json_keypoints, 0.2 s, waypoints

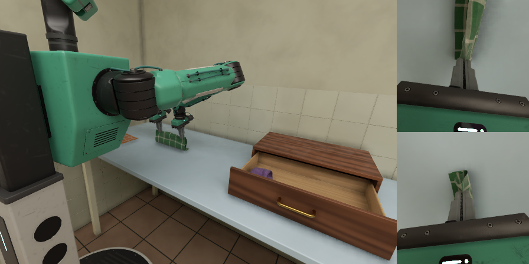R 602 -102 92, 16 -3 -99, -97 17 -16, 2. L 641 84 92, 17 -3 -98, -97 17 -17, 2. Base. Camera -326 -606 462, 88 38 -31, 41 -91 4
{"right": {"points": [582.4, -98.8, 210.6, 612.4, -103.9, 94.0, 591.4, -100.1, 90.5]}, "left": {"points": [620.2, 87.9, 210.2, 630.1, 85.8, 90.1, 651.1, 82.1, 93.9]}, "base": [0.0, 0.0, 0.000]}

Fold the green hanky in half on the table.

{"right": {"points": [534.4, -91.3, 180.5, 573.4, -98.1, 66.8, 554.3, -94.7, 61.8]}, "left": {"points": [572.7, 95.4, 179.0, 594.2, 91.5, 60.6, 613.2, 88.3, 65.9]}}
